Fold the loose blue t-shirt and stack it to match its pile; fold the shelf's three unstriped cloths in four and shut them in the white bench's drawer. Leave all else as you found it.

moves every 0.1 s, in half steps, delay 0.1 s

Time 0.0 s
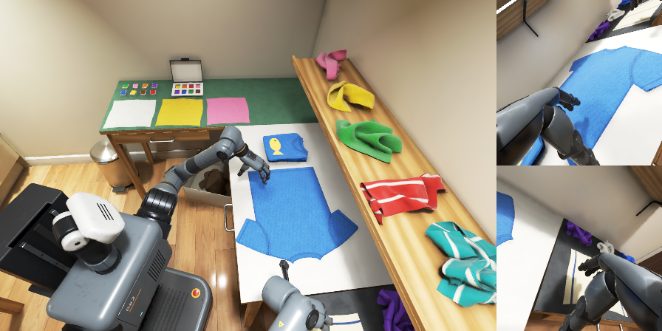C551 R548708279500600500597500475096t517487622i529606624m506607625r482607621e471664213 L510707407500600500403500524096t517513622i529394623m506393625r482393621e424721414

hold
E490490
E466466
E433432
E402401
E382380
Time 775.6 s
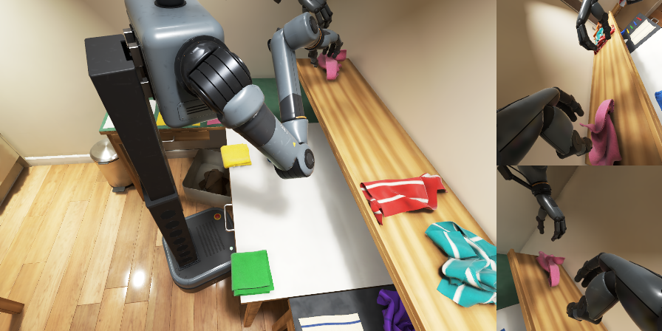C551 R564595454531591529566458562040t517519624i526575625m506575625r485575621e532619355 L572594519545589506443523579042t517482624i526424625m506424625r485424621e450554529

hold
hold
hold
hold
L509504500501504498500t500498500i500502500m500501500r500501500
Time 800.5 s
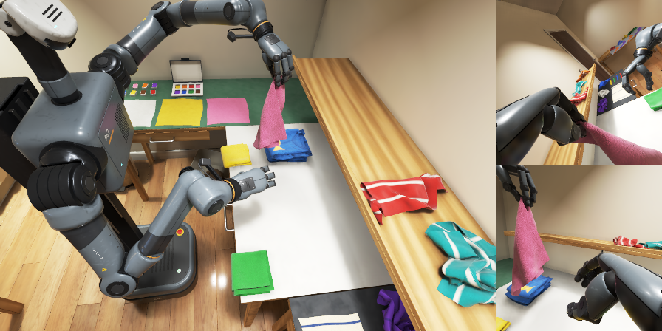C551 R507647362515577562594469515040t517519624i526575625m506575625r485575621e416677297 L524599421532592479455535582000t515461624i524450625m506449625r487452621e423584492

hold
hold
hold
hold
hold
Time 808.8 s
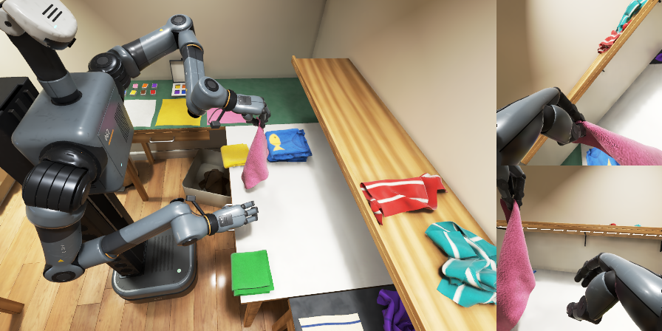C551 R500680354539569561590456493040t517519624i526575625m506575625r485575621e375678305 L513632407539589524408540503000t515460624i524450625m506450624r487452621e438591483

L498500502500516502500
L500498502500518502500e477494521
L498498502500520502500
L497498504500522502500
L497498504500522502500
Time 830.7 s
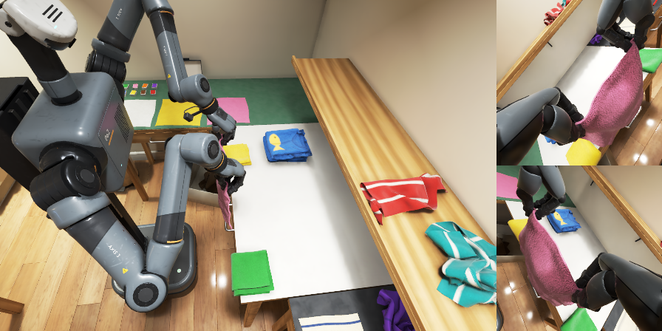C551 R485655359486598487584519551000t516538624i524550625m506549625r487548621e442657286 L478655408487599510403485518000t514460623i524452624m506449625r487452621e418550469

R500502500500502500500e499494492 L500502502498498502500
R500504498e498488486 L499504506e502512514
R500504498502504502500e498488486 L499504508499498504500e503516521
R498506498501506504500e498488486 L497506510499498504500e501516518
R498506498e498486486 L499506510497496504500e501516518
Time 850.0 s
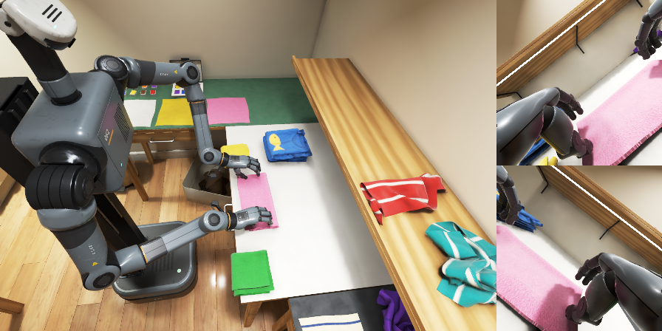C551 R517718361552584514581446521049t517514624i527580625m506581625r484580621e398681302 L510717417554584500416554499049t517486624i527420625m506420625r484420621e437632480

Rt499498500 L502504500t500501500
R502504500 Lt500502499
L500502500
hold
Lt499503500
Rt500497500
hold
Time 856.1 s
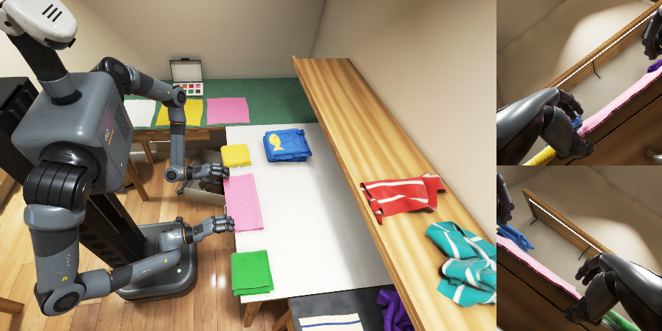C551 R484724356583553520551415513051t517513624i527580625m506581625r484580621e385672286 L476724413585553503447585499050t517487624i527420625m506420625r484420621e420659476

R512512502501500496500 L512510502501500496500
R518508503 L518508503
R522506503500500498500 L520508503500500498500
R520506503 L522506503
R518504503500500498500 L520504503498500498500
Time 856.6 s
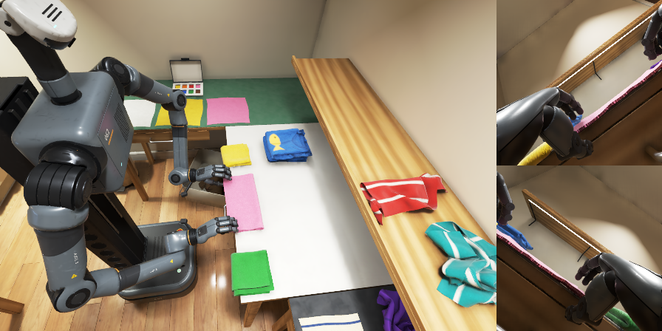C551 R489726357584550520549414512051t517513624i527580625m506581625r484580621e389674288 L481726414586551503449586499050t517487624i527420625m506420625r484420621e420660474

R510502499
L502500500
hold
R500500500
Rt500503500i500497500m500497500r500497500 Lt500497500i500503500m500503500r500503500
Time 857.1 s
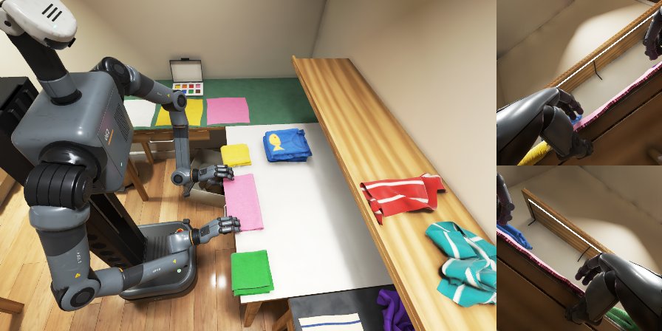C551 R490726357584550520548413512050t517513624i527580625m506581625r484580621e391675289 L482726414586550503450587498050t517487624i527420625m506420625r484420621e421660473

R500498500t500505500i500495500m500495500r500495500 L498498500t500495500i500505500m500505500r500505500
R496496499m500495500 L496496499m500505500
R496496499t500504500i500495500m500495500r500495500 L496496499t500496500i500505500m500505500r500505500
R496496499t500504500i500495500m500495500r500495500 L496496499t500496500i500505500m500505500r500505500
R496496499t500504500i500495500m500495500r500495500 L496496501t500496500i500505500m500505500r500505500
R496496499t500504500i500496500m500495500r500495500 L496496501t500496500i500505500m500505500r500505500
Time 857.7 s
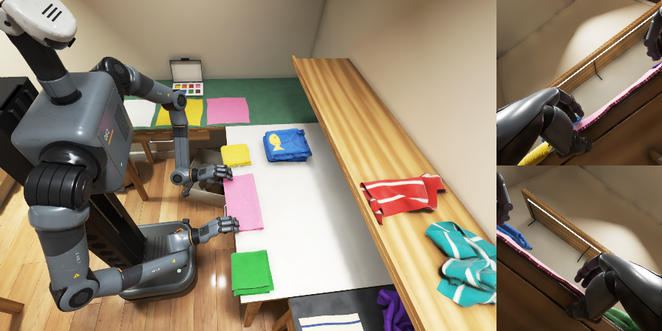C551 R489725357584550520548413512036t517519624i526572625m506573625r485572621e390674288 L481725414586550503450587498036t517480624i526428625m506428625r485428621e420660474

R496496499t500504500i500496500m500495500r500495500 L496496499t500496500i500505500m500505500r500505500
R496496499502500500500t499505500i500496500m500495500r500495500 L496496499t500496500i500505500m500505500r500505500
R496494501t499505500i500496500m500495500r500495500 L496496501502502500500t500496500i500505500m500505500r500505500
Rt500505500i500496500m500495500r500494500 L496496501t500496500i500505500m500505500r500505500
R496496499t500505500i500496500m500495500r500494500 L496496499t500495500i500505500m500505500r500505500
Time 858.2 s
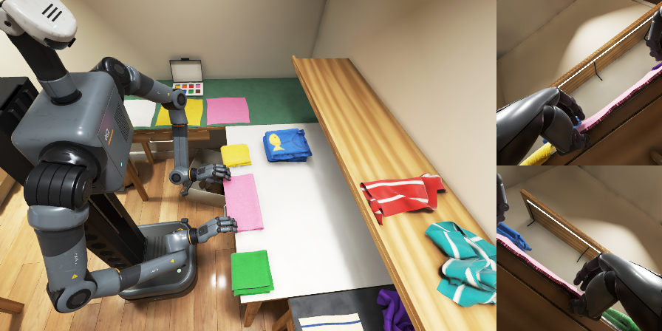C551 R488724357584550520549413511023t517526624i525566625m506565625r486565621e389674288 L480724414586550503450586499023t517475624i525435625m506435625r486435621e420659475

R496496499t500505500i500495500m500495500r501494500 L496494499t500495500i500505500m500505500r500505500
R496496499t500505500i500495500m500495500r501494500 L496494499t500495500i500505500m500505500r500505500
R498496500t500505500i500495500m500495500r501494500 L496496499t500495500i499505500m500505500r500505500
Rt500505500i500495500m500495500r501494500 Lt500495500i499506500m500506500r500505500
R500498500t500505500i500495500m500495500r501494500 Lt500495500i499506500m500506500r500506500
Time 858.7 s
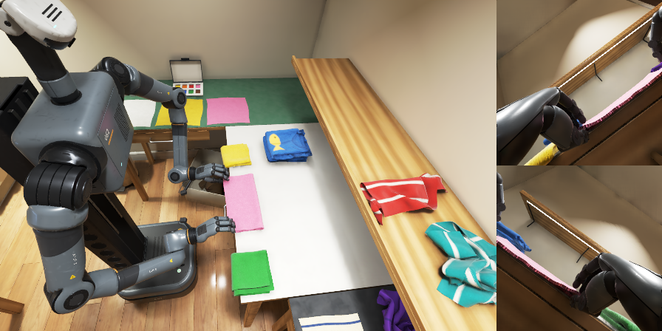C551 R487723357584550520549413511009t517533624i525559625m506558625r487556621e388673287 L479723414586550502450586499008t517468624i524442625m506443625r487443621e420658476

Rt500505500i500495500m500495500r501494500 Lt500495500i499506500m500506500r500506500
Rt500506500i500495500m500494500r500495499 Lt500495500i499506499m500506500r501506500
Rt500507500i499494500m500494500 Lt500494500i499506499m500505500r500505500
Ri499493499m500493499 Lt500493499m500504499
Rt501507498m500496498r500499500 Lt501489497i499507498m500505498
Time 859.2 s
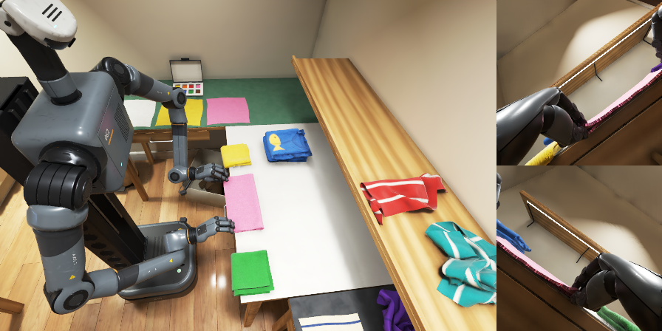C551 R487723357584550520549413511002t516535625i524555626m506553627r487548621e388673287 L479723414586550502450586499000t517465625i524448625m506449626r487451621e420658476

Rt502523492i499488495m500491495 Lt503474490i499515494m500510495
Rt505537484i498480491m500487493 Lt505461481i498523489m500514492
Rt507546476i498475487m500483491 Lt506458477i498525487m500515491
Ri498475488m500483491 Lt506459478
Lm500514492
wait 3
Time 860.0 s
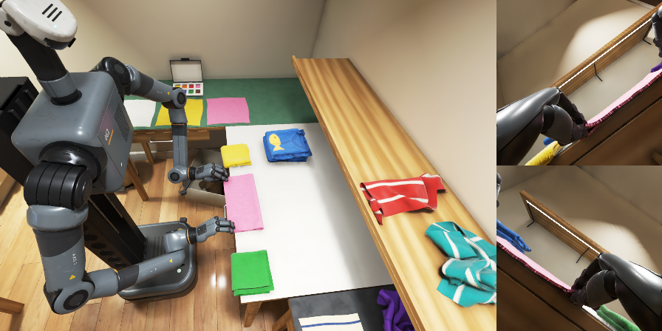C551 R487723357584550520548413511000t516537625i524552625m506553627r487548621e388673287 L479723414586550502450586499000t517463624i524449625m506450626r487452621e420658476

Re509498493
Re520496487
R502496500500500502500 L504494501
R506488501499500506500e506494487 L508486501499500504500
R510478501497500508500e500492486 L510480501499500506500
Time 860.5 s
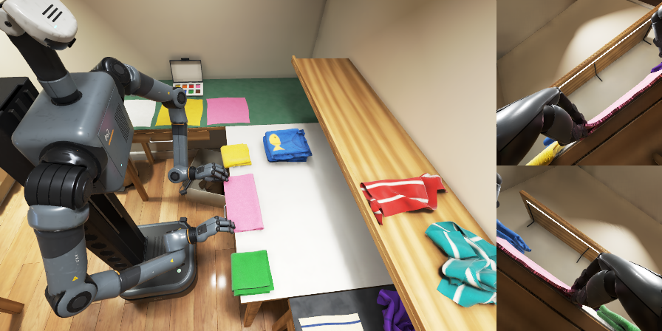C551 R488722357583552520550414512000t516537625i524552625m506553627r487547621e391672284 L480722414586551502449586499000t517463624i524449625m506450626r487452621e421657477

R512474502497498508500e495492489 L512474502499500508500
R514472502499498508500 L514472502499502508500
R514472502499498510500 L516470502499502508500e514468518
R518470503496498512500 L518470503501500510500
R520468503496498512500 L522468501500500512500
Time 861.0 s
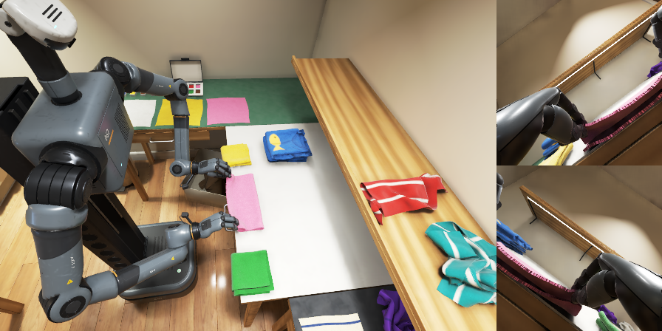C551 R492715357578560520558420515000t516537625i524552625m506553627r487547621e389670282 L484714415581558501442581499000t517463624i524449625m506450626r487452621e423650482

R524466503497500510500 L524468501498500512500
R526466504497500510500 L526466504499500510500
R528466502499500510500 L528466504501500510500
R530466502499502510500 L530466504501500510500e512462514
R532468503496502512500 L534466505501500510500
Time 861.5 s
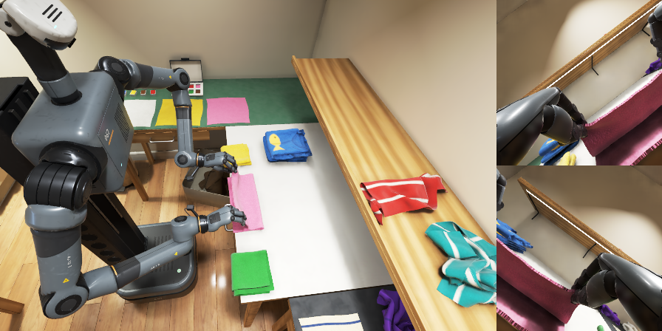C551 R499706358571568519565426517000t516537625i524552625m506553627r487547621e386673286 L491705416575567501433575499000t517463624i524449625m506450626r487452621e425640487

R534470503496500512500 L536470503500500512500
R536474503497500510500 L538474505500500512500
R540476506497500510500e522518529 L538478505500500512500
R542480506496500512500e544510504 L542480504498500512500
R542484506496500512500e563500481 L542484504498500512500
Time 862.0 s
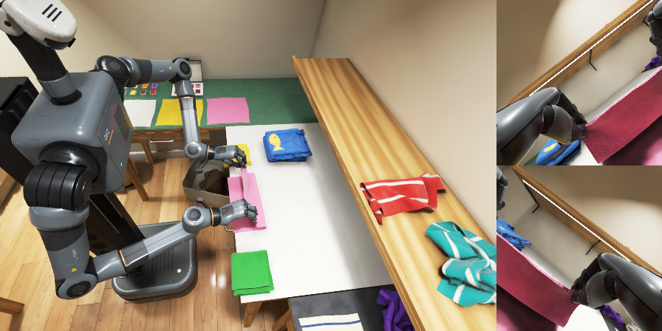C551 R510699360564575517573434519000t516537625i524552625m506553627r487547621e389678295 L501699417566575500425566499000t517463624i524449625m506450626r487452621e428632489

R542488506496500512500 L544486506501500510500
R542492504496500512500 L544488506501500510500
R540494504496502512500 L542492506501500510500e515478496
R538496505497502510500 L540496506501500510500e517480492
R536498505499500508500 L536500503501500508500e513490492
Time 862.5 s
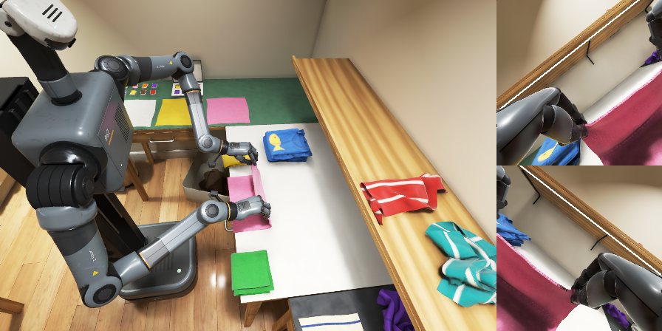C551 R521697361556582514579443521000t516537625i524552625m506553627r487547621e407676291 L513696419558581501419558499000t517463624i524450625m506450626r487452621e431627488

R536500505499500506500 L534502503499500508500e511494492
R532502503499500506500 L532504505499500506500e511494492
R530504504499500506500 L530504504499500506500
R528506504497500506500 L526504504501500506500
R524504503 L524504503501500504500
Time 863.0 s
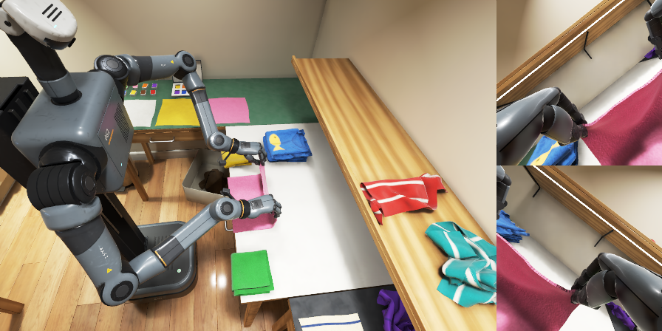C551 R529698362551585513582448522000t516537625i524552625m506553627r487547621e417674292 L521698420553585500415553499000t517463624i524450625m506451626r487452621e434626486

R516502502500500502500 L518504503500500502500
R506502501
hold
hold
hold
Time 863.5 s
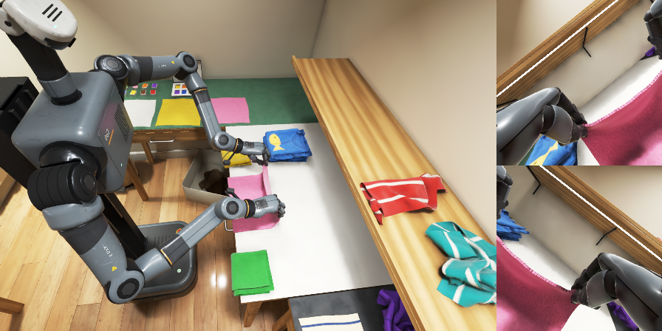C551 R531699363550586513583448522000t516537625i524552625m506553627r487547621e419674293 L524698420552585500415552499000t517463624i524450625m506451626r487452621e435626485

R492496499 L494498499
R486494498500500498500 L486496498500500498500
R480494497501500496500 L478494497501500496500
R476494497501500494500 L476496497501500494500
R474498496501500494500 L474498498501500494500e495500505
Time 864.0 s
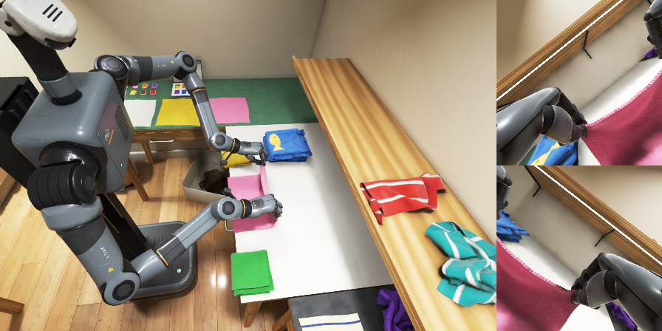C551 R527698362552584513581446521000t516537625i524552625m506553627r487547621e415675292 L520697419555584501416555499000t517463624i524450625m506451626r487452621e433626487

R474500496503500494500 L472498496501500494500
R472500496503500494500 L474500496501500494500
R470502496501500494500e464504499 L470504496501500496500
R468506497501500492500e461504503 L468506496499500494500
R468510496501500494500e456506508 L466510497499500494500
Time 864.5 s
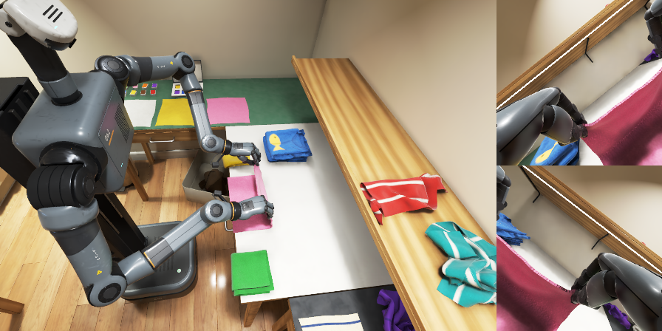C551 R520698361557581515578441520000t516537625i524552625m506553627r487547621e405676292 L512698418559580501420559499000t517463624i524450625m506450626r487452621e431628488

R468514496501500494500e454508512 L468514497501500494500
R468516496501500494500 L470514496501500494500
R470518496501500494500 L469516494499500494500
R472518496503500494500 L470518496499500494500
R472520496503500494500 L472520498501500494500
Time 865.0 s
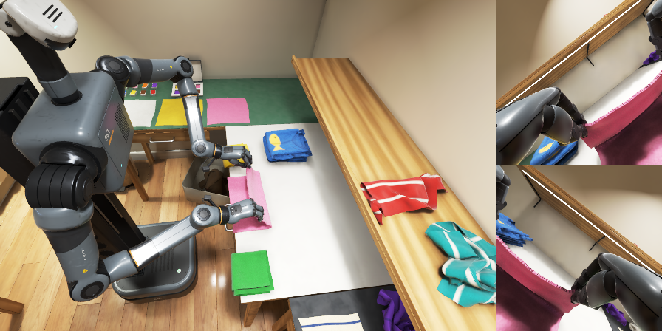C551 R512702360562577516575436519000t516537625i524552625m506553627r487547621e391679296 L504702417564577501423564499000t517463624i524450625m506450626r487452621e428633488

R474522498501500494500 L474522496501500494500
R478522497501500494500e454504540 L476524497501500494500e499516492
R478524497501500494500e462500529 L480524499501500494500
R480524497503500496500e479496503 L482522497
R484524498503500496500e497492477 L482522497499500496500
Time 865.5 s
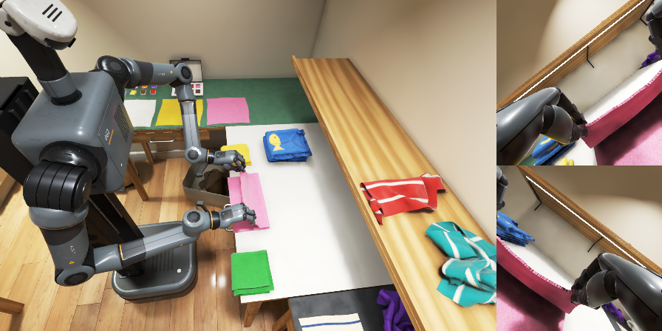C551 R505708359566574517571432518000t516537625i524552626m506553627r487547621e380679303 L497708417568573501427568499000t517462624i524450625m506450626r487452621e428638486

R488520498501500496500e509490463 L486520498
R488520498501498496500e516490460 L488520498501500496500
R490518499501498496500 L490518499
R492514499 L492516499500500498500
R496508499500500498500 L496508499
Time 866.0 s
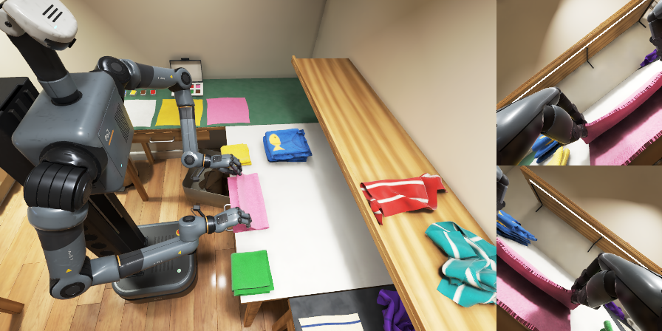C551 R502713358568571517569430518000t516537625i524552626m506553627r487547621e384677295 L494713416570571501429570499000t517462624i524450625m506450626r487452621e427643485

hold
hold
hold
R496500499 L496500499500500498500
R492500499502500498500 L492500499
R488500498 L488500498500500498500
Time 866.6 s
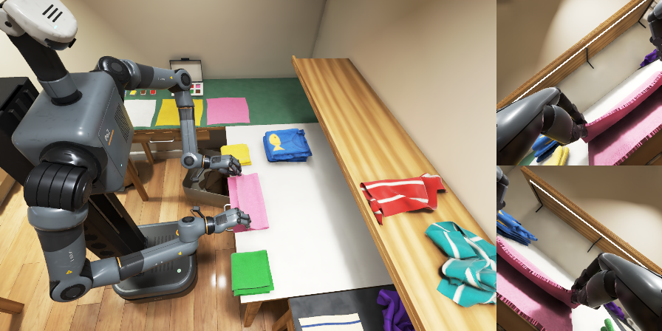C551 R502714359569571518568429518000t516537625i524552626m506553627r487547621e384676293 L494713416571570501430571499000t517462624i524450625m506450626r487452621e426643484

R486500498500500498500 L486500498
R486502500500500498500 L486502498499502496500
R488500500502500498500 L486502500
R490500499500500498500 L488502500500500498500
R490500499500500498500 L492500499500500498500
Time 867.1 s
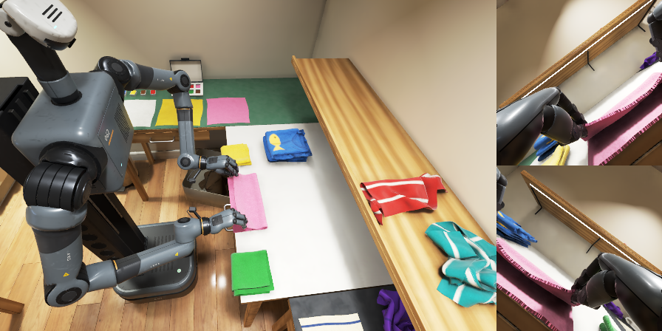C551 R498714358570569519567428517000t516537625i524552626m506553627r487547621e383674290 L490713416573569500431573499000t517462624i524450625m506450626r487452621e425644485

R494500499
L498500500
hold
hold
R498504500 L498504500
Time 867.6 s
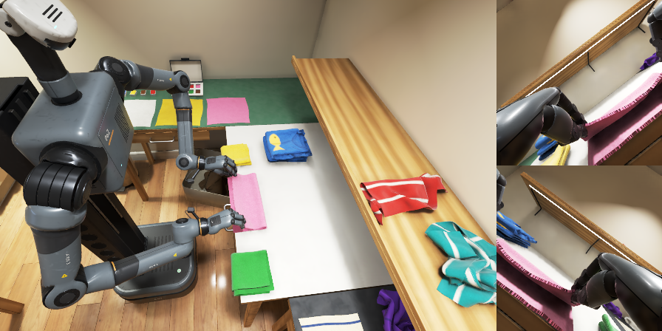C551 R497714358570569519567427517000t516537625i524552626m506553627r487547621e383674290 L489714415573568500432573499000t517462624i524450625m506450626r487452621e425645485

R496510499 L496508499
R494512499 L494510499
R494514499500500498500 L492512501
R494514499 L492514501
R492514499 L492514499
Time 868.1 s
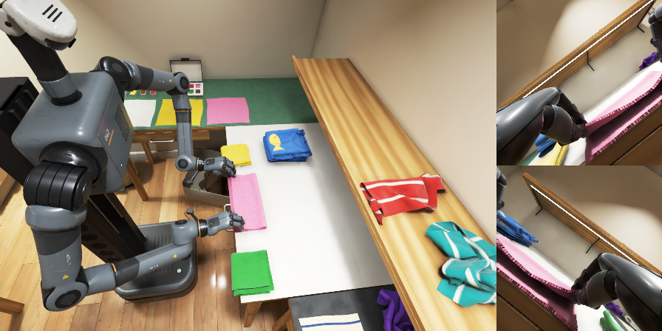C551 R496717358571568519566427517000t516537625i524552626m506553627r487547621e384673288 L488717415573568501432573499000t517462624i524450625m506450626r487452621e424647484

R492512499 L494512499e503506492
R494510499 L494510499e505504493
hold
hold
R500500500
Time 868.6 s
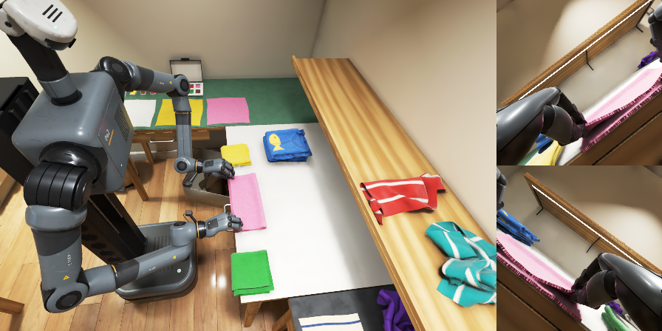C551 R495719358571568519566427517000t516537625i524552626m506553627r487547621e385673288 L487719415573568500432573499000t517462624i524450625m506450626r487452621e424648483

hold
Rt507543477m500483491 Lt506461479i498524488m500513492
R500498500t504529487i499488495m500493495r499508502 Lt503474488i499512494m500503496r499492501
Rt501499498i501509500m500515500r498521502 L500498500t500502498i501489500m500487500r498479502
R500496500t501479499i502522500m500521498r497532501 L500496500t500523500i502474500m500473500r497471500
Rt501473499i503527499m500524498r498521499 L500496500t500528500i502475500m500475500r498479499
R498496498i502522499m500517498 L498496500t500524500i502478499m500484499r499490498
R496496497t500490499i501510499m500508499r500505499 L496496499t500509499i501491499m500491499r499494499
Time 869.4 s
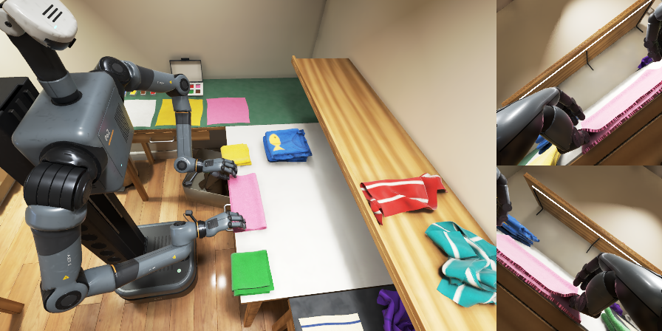C551 R495719358571568519566427517039t517519624i526575625m506576625r485576622e384673287 L486718415573568500432573499040t517482624i526426625m506425625r485425622e424647483

R490498497t500494500 L492496501t500501500m500496500
R488496496i500499500 L488496500
R486494496t499500500 L484494500
R484494498t500502500 L484494500
R486494498t500502500 L486494500
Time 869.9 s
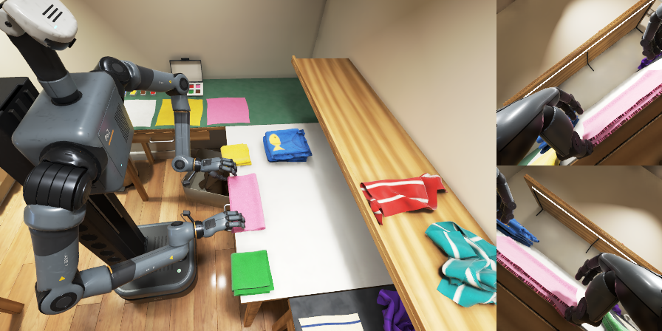C551 R492717357571568519566427517051t517512624i527580625m506580624r484580621e382672286 L484716415573568500432573499050t517487624i527420624m506420625r484420621e423647484

R492492499498500502500 L490492501
R498488500497500508500 L496490499501498508500
R500484500496500514500 L502484500500498514500
R502476500496500516500e445512561 L504476501500500516500
R502470500496500516500e430516597 L504472501499500518500
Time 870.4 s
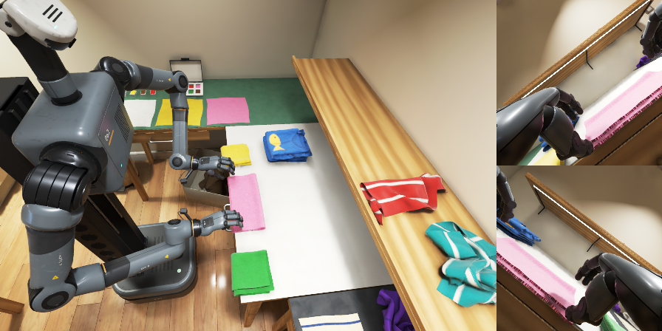C551 R490714356566574517571432519050t517513624i527580625m506580624r484580621e373673293 L482714415568573501427568499050t517487624i527420624m506420625r484420621e422643488

R502468498496502514500e450512582 L502472500500500516500
R504472499497502510500e490504525 L502474500500500512500
R504480501496500512500e520498471 L504478499500500512500
R502490500497500510500e523498465 L505486497
Re510500485
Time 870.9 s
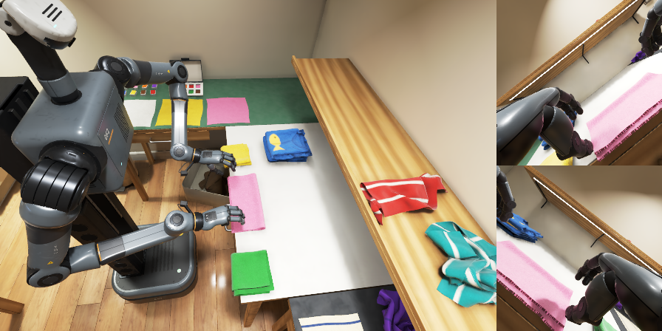C551 R491707357556581515579442521050t517513624i527580625m506580624r484580621e370674298 L483707415558582501418558499050t517487624i527420624m506420625r484420621e423636491

L500498502500500500500
hold
L500500500
hold
hold
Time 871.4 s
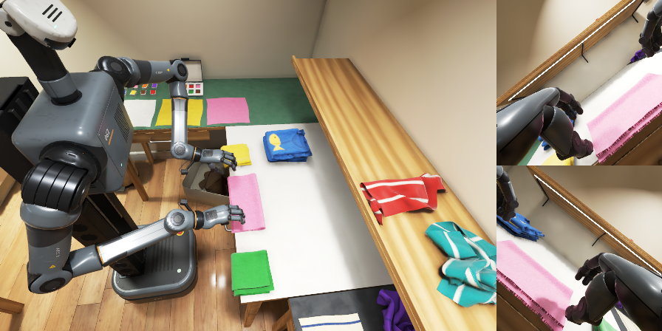C551 R491707357556582514579442521050t517513624i527580625m506580624r484580621e370674298 L483707415558582501418558499050t517487624i527420624m506420625r484420621e423636491

R500500498
hold
hold
hold
R510500503499502504500 L507500495501506504500
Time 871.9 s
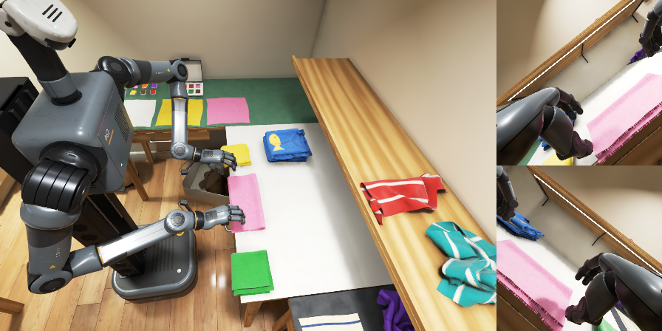C551 R491707356556582514579442520050t517513624i527580625m506580624r484580621e370674298 L483707415558582501418558499050t517487624i527420624m506420625r484420621e423636491

R515500508501506508500 L516500490503512508500
R518500513501508510500 L522498489505516509500e516472500
R520500515500510512500 L524498487507518511500
R520500515500510514500 L524500485506518513500
R520498515500510516500 L524500485506520513500
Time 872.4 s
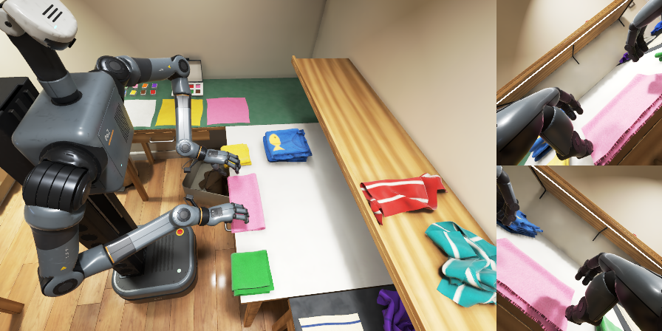C551 R495708359549586511585450515050t517513624i527580625m506580624r484580621e380677298 L487707412550586497414550512050t517487624i527420624m506420625r484420621e426630491

R522500515499512518500 L526500486506522515500
R522502515499512518500 L526502486506524515500
R522504515499512518500 L526502486508524515500e521464493
R522504515499514518500 L524502485508526517500e524464489
R520504513499514518500 L522504487508526517500e522468489
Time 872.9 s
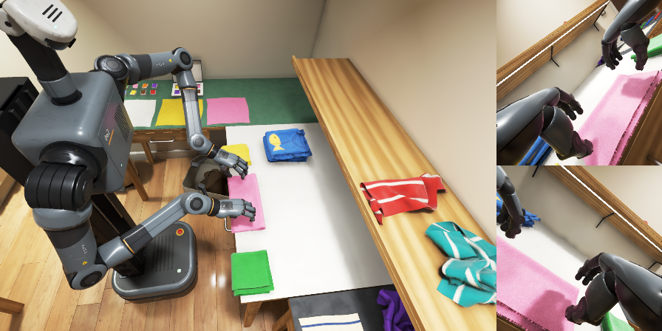C551 R501709363535594506594465505050t517513624i527580625m506580624r484580621e392681305 L494708408537593494414536535050t517487624i527420624m506420625r484420621e432621490

R518506513499514518500 L522504487508526517500e522470487
R517506510499514518500e540506534 L520504489508526517500e525468483
R515508510499514520500e546502521 L518506490508526517500e527468480
R513510508501514520500e551500511 L517506492508526517500e528470476
R511510506501514518500e544500514 L513508492508526517500e528472474
